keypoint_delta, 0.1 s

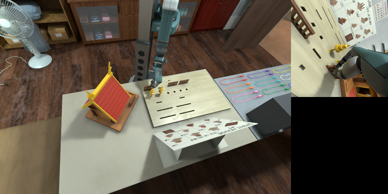R 106 724 568, -37 93 -10, 27 0 -96, 0, tips 15 34 124, 16 54 126, 7 43 74. Base. Camera 1588, 7 84 54, 100 -8 0

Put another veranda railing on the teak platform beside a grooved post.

R500486500t501506498i502494498m500500498
